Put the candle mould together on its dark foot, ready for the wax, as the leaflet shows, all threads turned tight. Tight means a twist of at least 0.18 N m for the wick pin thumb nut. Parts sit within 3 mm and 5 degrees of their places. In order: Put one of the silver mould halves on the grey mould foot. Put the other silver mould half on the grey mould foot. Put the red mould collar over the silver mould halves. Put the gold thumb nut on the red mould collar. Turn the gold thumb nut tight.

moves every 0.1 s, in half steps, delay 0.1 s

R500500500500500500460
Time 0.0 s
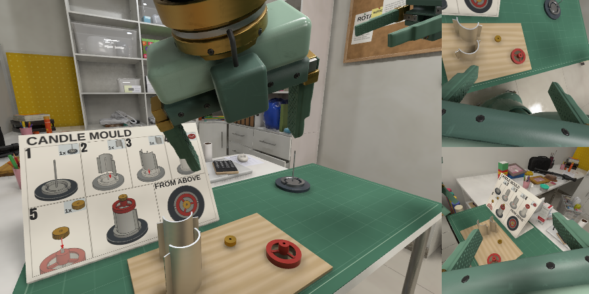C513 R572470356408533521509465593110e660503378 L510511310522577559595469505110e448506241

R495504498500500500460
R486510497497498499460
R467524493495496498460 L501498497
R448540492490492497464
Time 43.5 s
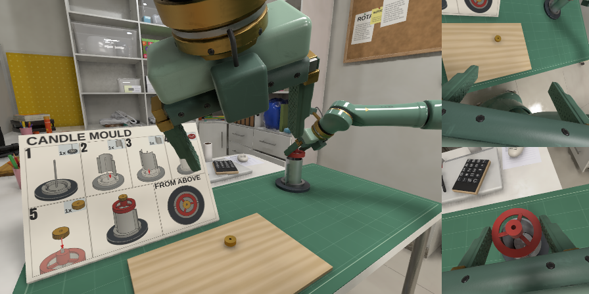C513 R573549445462568562586501551073e658508380 L511511310522577559595469505110e448506241

R499504498
hold
hold
hold
R501500497498498501500
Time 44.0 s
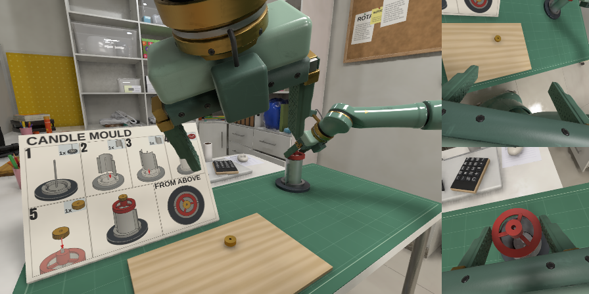C513 R573551445462568562586501551073e658508380 L511511310522577559595469505110e448506241

R501504497
R501506497
R499506498
R499506498
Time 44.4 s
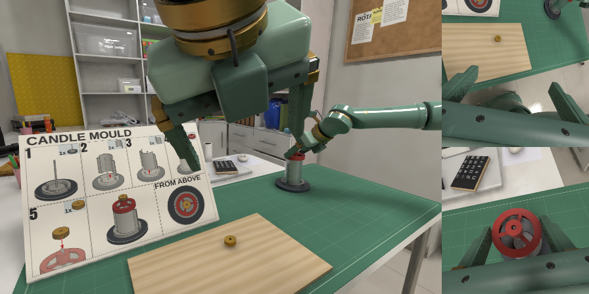C513 R573552445461569562586502552073e658508380 L510511310522577559595469505110e448506241

R499508498
R501508497
R501508497
R501506497
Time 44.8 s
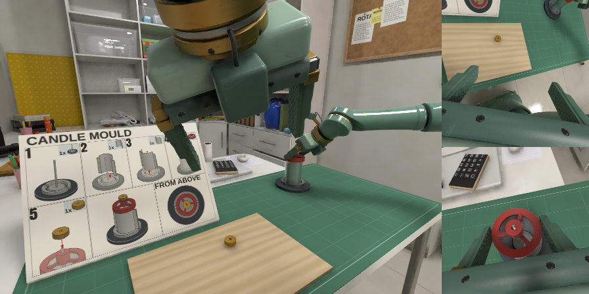C513 R573553445461569562586502552073e658509380 L511511310522577559595469505110e448506241

R499504496
hold
hold
R502498499500500500500
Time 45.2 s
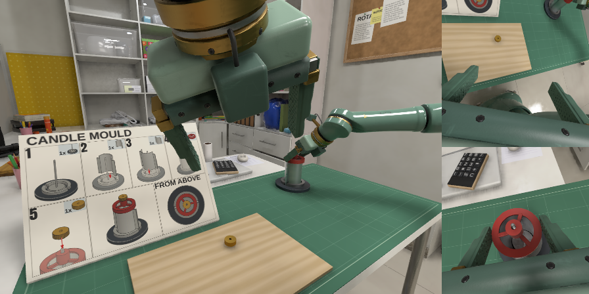C513 R573554445462568562586502552073e658509380 L510511310522577559595469505110e448506241

hold
hold
hold
R499498498500500500517
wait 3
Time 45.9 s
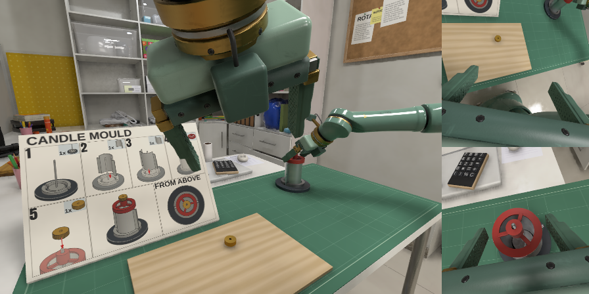C513 R573554445462569562586502552090e658509380 L510511310522577559595469505110e448506241

R501496497
R503492492
R509484486
R515472477
R520458469
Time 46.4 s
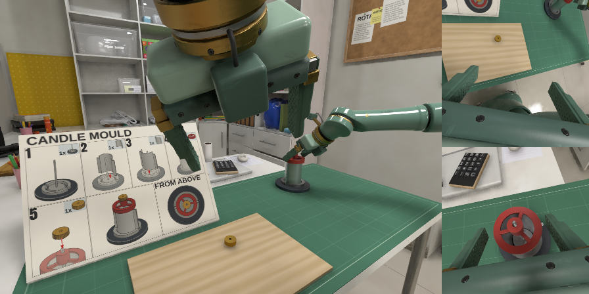C513 R573553444462569562586501552090e659509379 L510511310522577559595469505110e448506241

R523450461
R524446456
R519450454497500499500
R507462452495500498500
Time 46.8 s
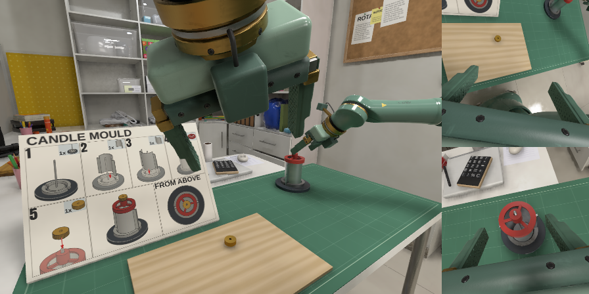C513 R578543436461568562586501552090e666506375 L510511310522577559595469505110e448506241

R487482445492500495500
R467504438491500493500
R447522430488498492500
R436536428486498491500e436494534
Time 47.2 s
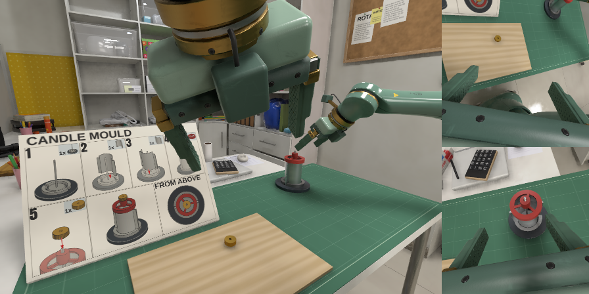C513 R576539425463572559586501552090e665504376 L511511310522577559595469505110e448506241

R431542426483498489500e424492536
R430542424485498489500
R430542424485498489500
R430542424485500489500
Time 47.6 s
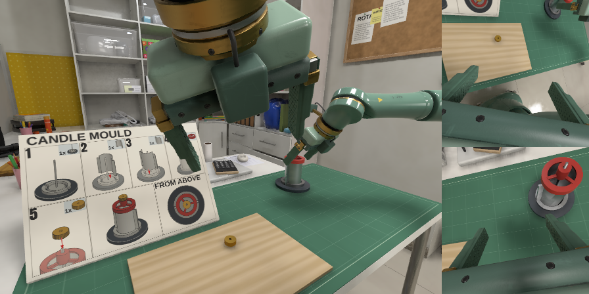C513 R562547410468581550585501553090e651503383 L510511310522577559595469505110e448506241

R430542424483500489500
R430542424484498491500
R431540426486498491500
R430540424485498489500
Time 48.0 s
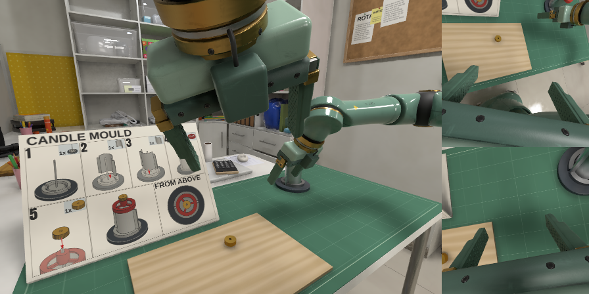C513 R547556395474588540585501553090e631505387 L510511310522577559595469505110e448506241

R428534425482496488500
R427530423480494486500e398506486
R425524424476492483500
R425520424473490480500
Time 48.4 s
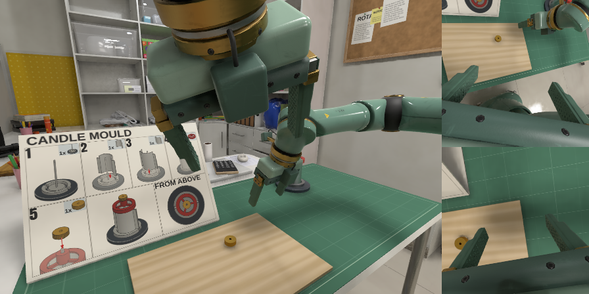C513 R531564379482594528584500555090e609508386 L510511310522577559595469505110e448506241

R428518425473490480500
R433516432476490482500
R443518443479490485500
R460520458485492489500
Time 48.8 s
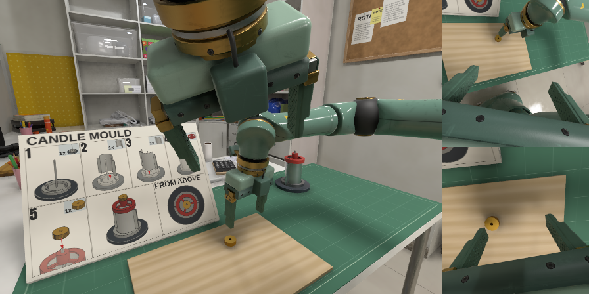C513 R516568364495600508579499561090e588509378 L510511310522577559595469505110e448506241

R478518476492496495500
R489512489
R496504495498500501500
hold
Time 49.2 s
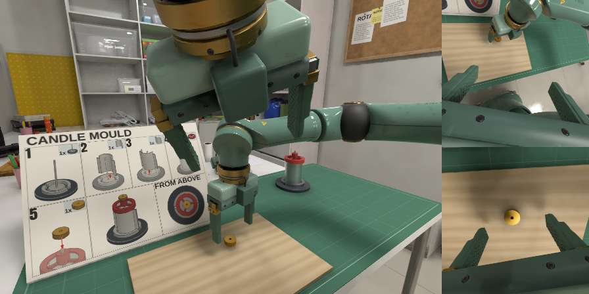C513 R510572358501600500577499564090e580512373 L510511310522577559595469505110e448506241

R502500499
hold
R501500502500500500460
R498502501
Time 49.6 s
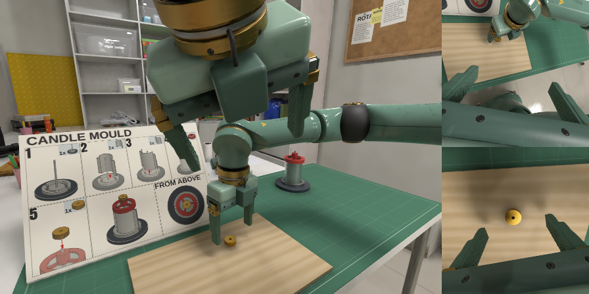C513 R510573357500600500577500564090e580512373 L510511310522577559595469505110e448506241

R496508501
R495516504
R495524504501500502500
R497526503
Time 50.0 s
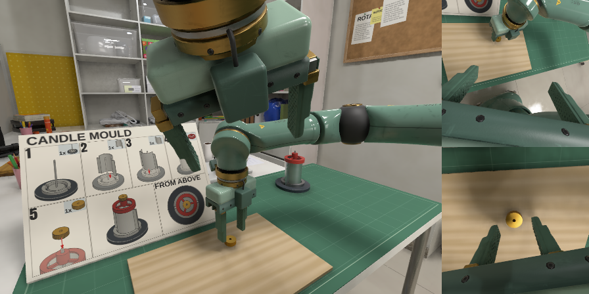C513 R509574358501600499577500564050e579513373 L510511310522577559595469505110e448506241

R498524501
R500516500
R500510500
hold
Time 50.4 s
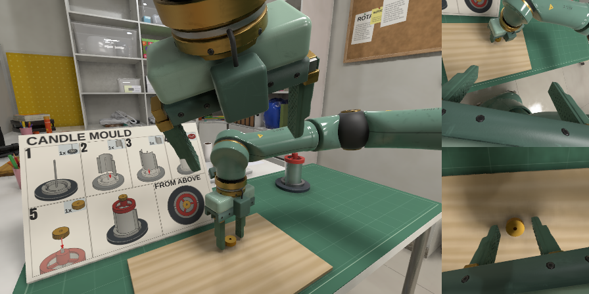C513 R508579358500600500577500564050e579516372 L510511310522577559595469505110e448506241

hold
hold
R502498499500500500460
R502498499500500500460
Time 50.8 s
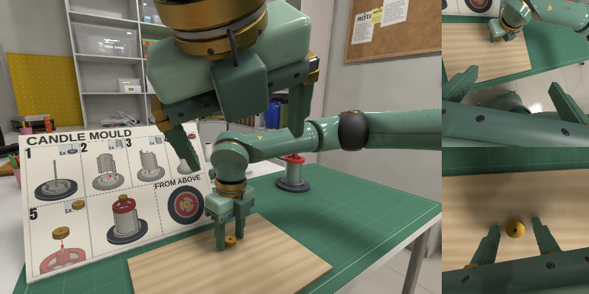C513 R508580358500600500577500564050e579516372 L510511310522577559595469505110e448506241

R500498500500500500462
R500500500
hold
hold
R501490497
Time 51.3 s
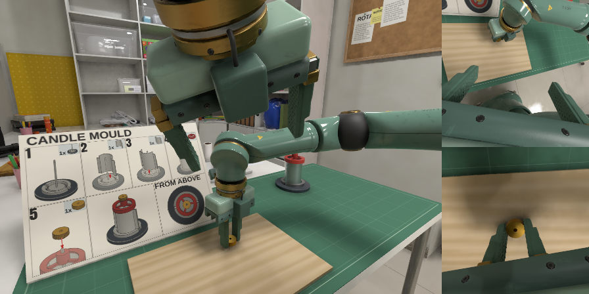C513 R508580358500600500577500564026e579516372 L510511310522577559595469505110e448506241

R502480499
R505464507500496500500
R513454516500492500500
R524446534500484500500
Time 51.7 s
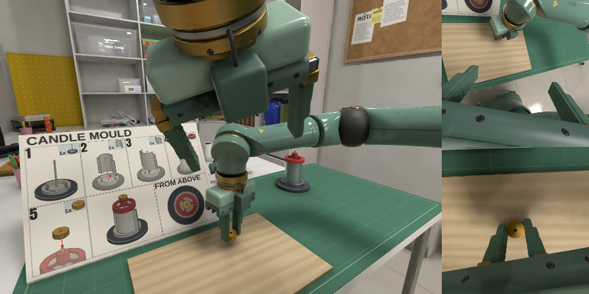C513 R509576359500600500576500565026e579514373 L510511310522577559595469505110e448506241

R535444551499476498500
R546444568499470498500
R554448578501466497500
R558450583501462497500
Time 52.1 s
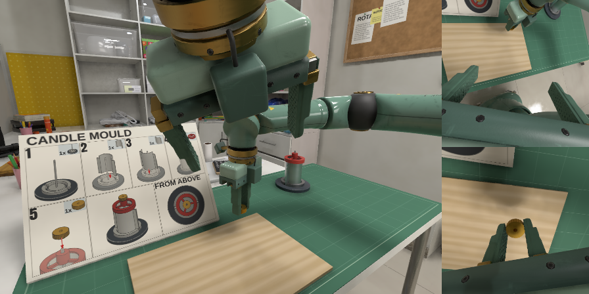C513 R517564371499600500563500578026e587506378 L510511310522577559595469505110e448506241

R558450583499460498500
R555448582499462498500
R556448583499462498500
R556450583501462497500
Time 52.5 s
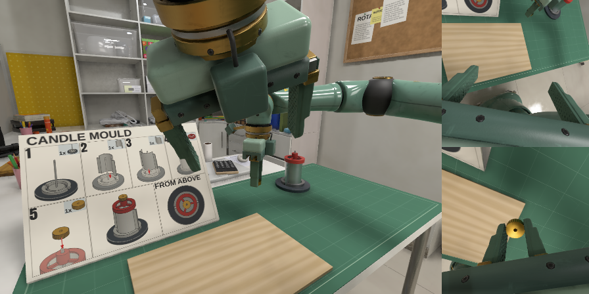C513 R528554388500600500538500592026e599497383 L510511310522577559595469505110e448506241

R558454583501462497500
R562458581499464498500
R564466582499466498500
R569474585499468498500
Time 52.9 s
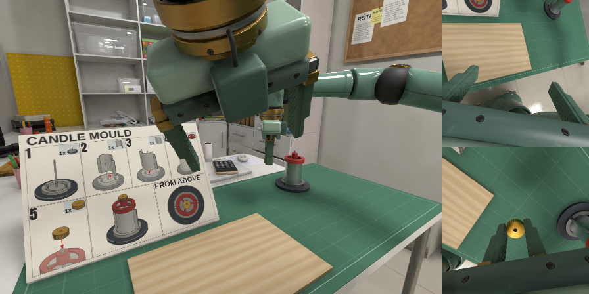C513 R541545405500600500512500599026e609490384 L510511310522577559595469505110e448506241

R571480584502470499500
R573484583502472499500
R575484582500474500500
R575486582499474498500
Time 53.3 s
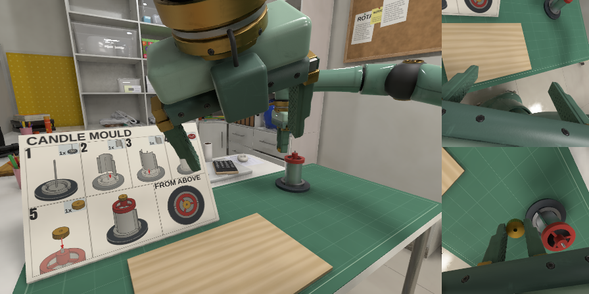C513 R555541423499600500491500600026e617488385 L511511310522577559595469505110e448506241

R572488581501474497500
R562490570501476497500
R550494558502480499500
R533500536502486499500
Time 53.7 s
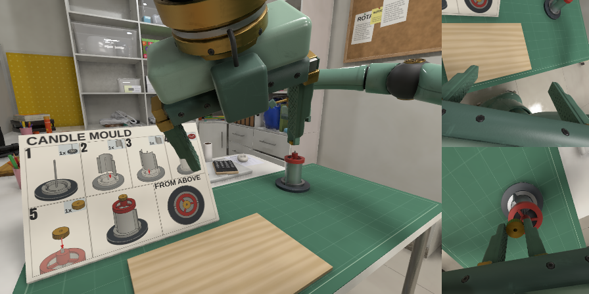C513 R570539439500600500474500597026e618487385 L510511310522577559595469505110e448506241

R519504521502492499500
R507504508
hold
hold
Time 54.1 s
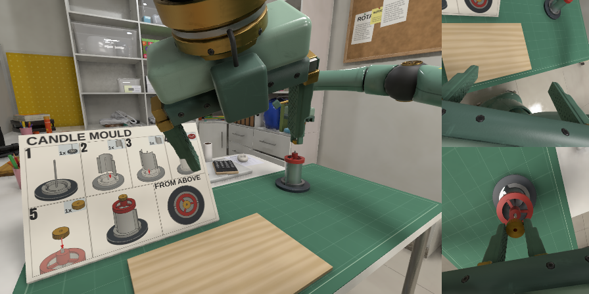C513 R573540443500600501469499595026e617489385 L510511310522577559595469505110e448506241

hold
R499500498498500501500
R499504498
R497512499
R497516499499500503500
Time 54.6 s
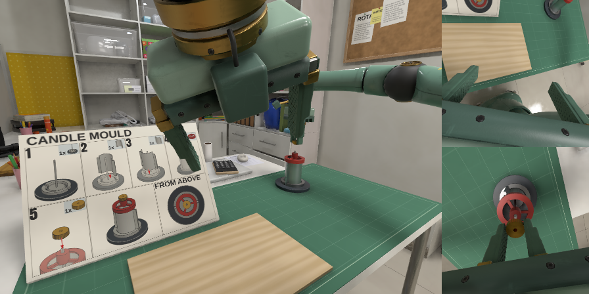C513 R573541443499600500469500595026e617489385 L510511310522577559595469505110e448506241

R497516499
R499516498
R499512498
R499506498
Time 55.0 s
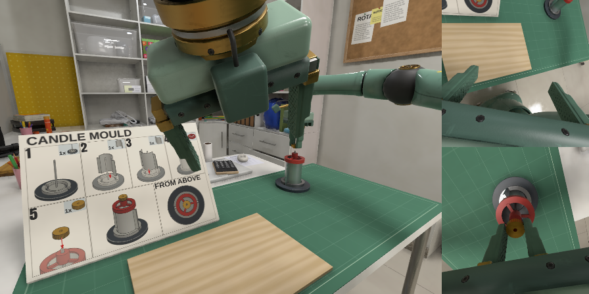C513 R572545443498600499469500595026e617491386 L510511310522577559595469505110e448506241

hold
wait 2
R502498499
R502500499
R502502499498500501500
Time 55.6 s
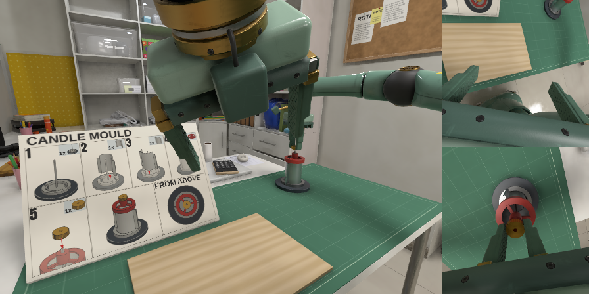C513 R572546443498600499469500595026e617491386 L510511310522577559595469505110e448506241

R502504499
R500506500
R500508500
R501508497
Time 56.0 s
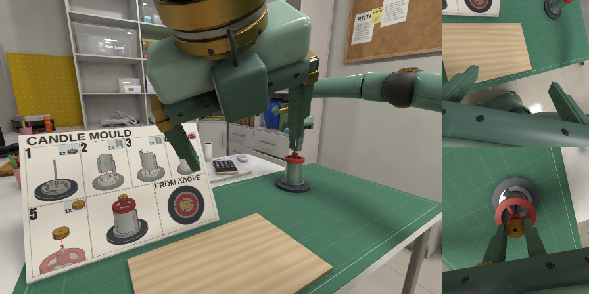C513 R573547443498600498469501595026e617492386 L510511310522577559595469505110e448506241

R501506497
R499504498
hold
hold
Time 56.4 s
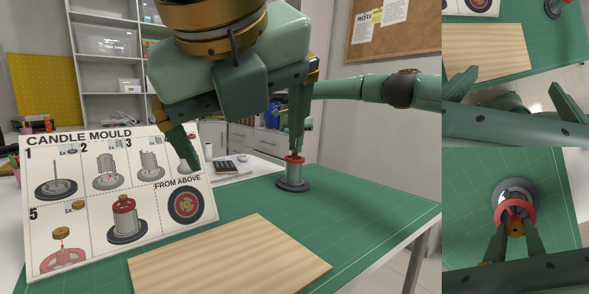C513 R573548443498600498469501595026e617493386 L511511310522577559595469505110e448506241

R501500497500546500500
R501500497500592500500
R499500498500614500500
R499500496500616500500
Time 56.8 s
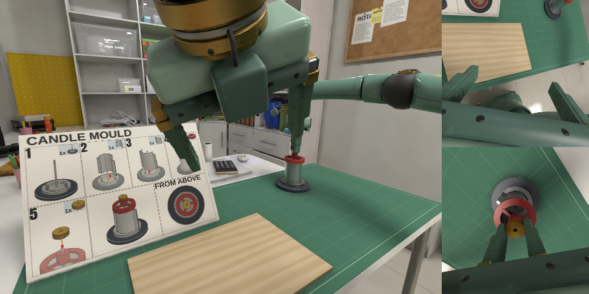C513 R573548443498600498510502600026e617493386 L510511310522577559595469505110e448506241

R499500496500618500500
R499500496500618500500
R499502496500618500500
R499502496500618500500
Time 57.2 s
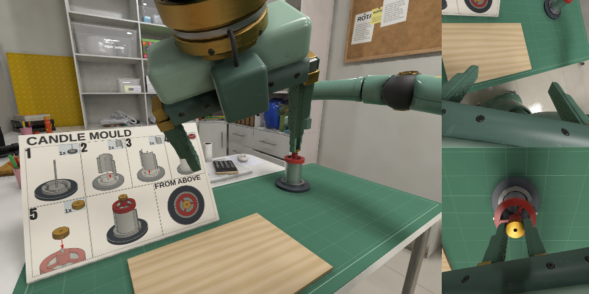C513 R573548443498600498580503559026e617494386 L511511310522577559595469505110e448506241

R499502496500616500500
R499502496500616500500
R499502496500618500500
R499502496500618500500e503514501
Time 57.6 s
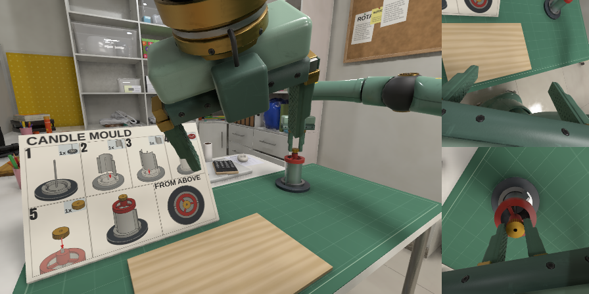C513 R573548443498600499600502491026e618495386 L511511310522577559595469505110e448506241

R499502496500618500500
R499502496500618500500
R499502496500618500500
R499502496501616502500
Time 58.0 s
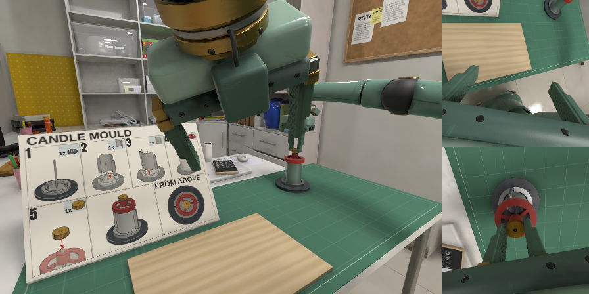C513 R573548443499600499551500414026e618497387 L511511310522577559595469505110e448506241

R499502496501616502500
R499502496499616503500
R497502497499618503500
R497502497498618501500
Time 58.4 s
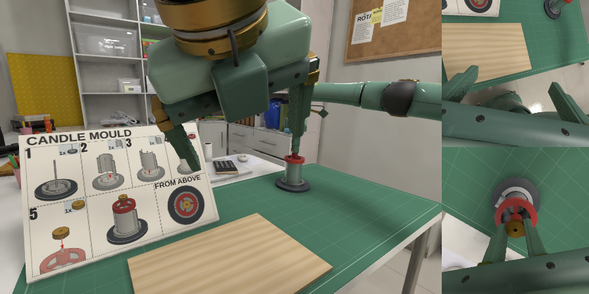C513 R573548443498600499470499405026e618498387 L511511310522577559595469505110e448506241

R497502497498616501500
R496502495501608502500
R499502496501570502500
R499502496
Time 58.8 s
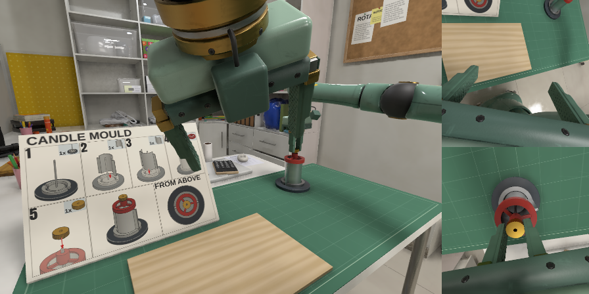C513 R573548443499600499415498447026e618500387 L511511310522577559595469505110e448506241

R499502496498506501500
hold
hold
R500498500500500500500
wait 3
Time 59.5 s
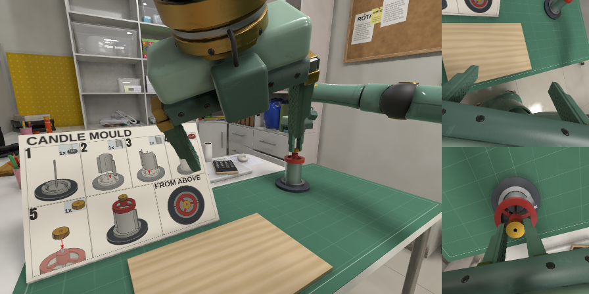C513 R573548443499600499409498458026e618500387 L511511310522577559595469505110e448506241

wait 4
R500498500500492500511
R499500498500456500500
R499502496500414500500
R500502496500392500500
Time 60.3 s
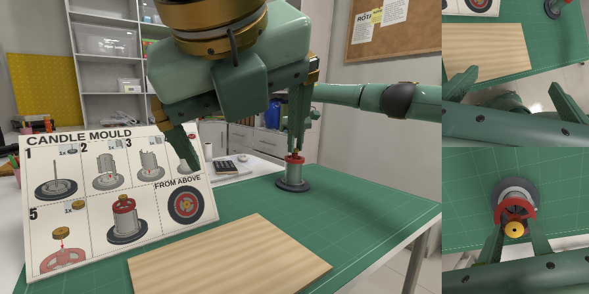C513 R573548443498600499420498440037e618500387 L510511310522577559595469505110e448506241

R501500497498386501500
R500498500500386500500
R500498500500386500500
R502500499499388498500
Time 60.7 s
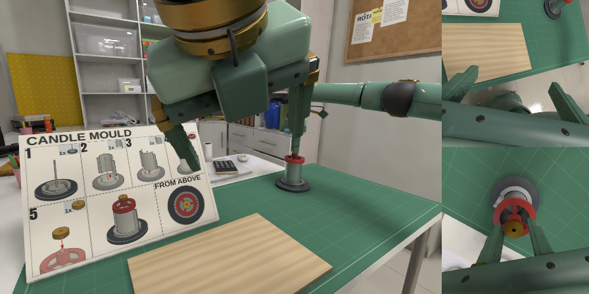C513 R573549443498600499479498402037e618499387 L510511310522577559595469505110e448506241

R502500499500386500500
R500498500500386500500
R502498499500386500500
R499498498500386500500
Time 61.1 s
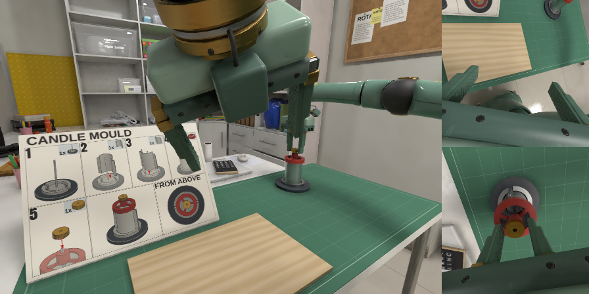C513 R573549443498600498565500424037e618497387 L510511310522577559595469505110e448506241

R500498500500386500500
R502498499500386500500
R502498499500388500500
R502498499500386500500
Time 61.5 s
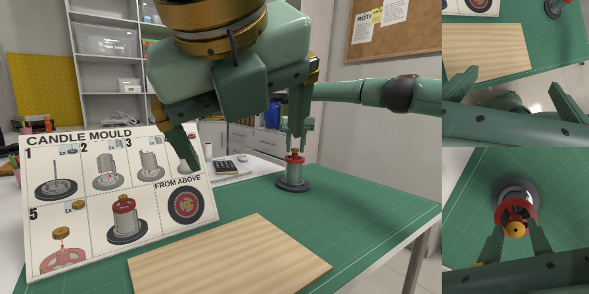C513 R573549443498600498600502496037e617496386 L510511310522577559595469505110e448506241

R500500500500386500500
R499500498500386500500
R499498498500386500500
R502498499500388500500
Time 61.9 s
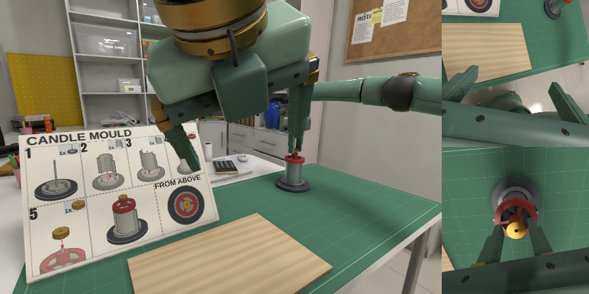C513 R572549443499600498571502570037e617495386 L510511310522577559595469505110e448506241

R502498499500388500500
R502500499500386500500
R500498500500386500500
R500498500498388501500
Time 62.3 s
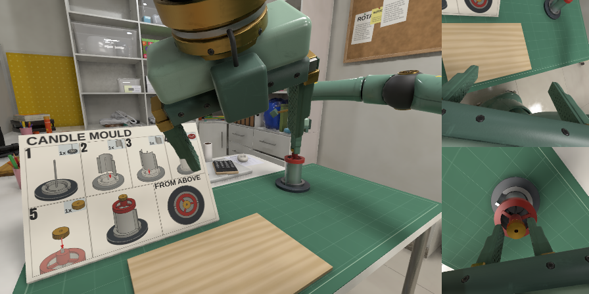C513 R573549443499600499498501600037e618494386 L510511310522577559595469505110e448506241

R500498500498386501500
R502500499500386500500
R502500499500386500500
R501498497500386500500
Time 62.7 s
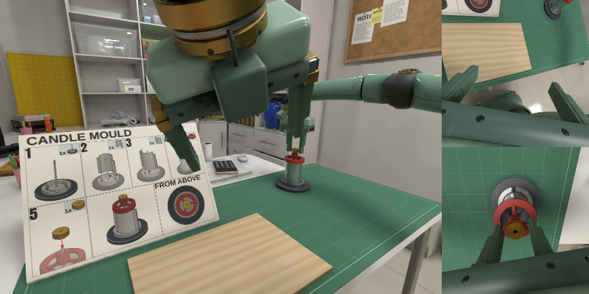C513 R573549443498600499425499567037e617493386 L510511310522577559595469505110e448506241

R499498498500394500500
R502498499500432500500
R502498499500474500500
hold
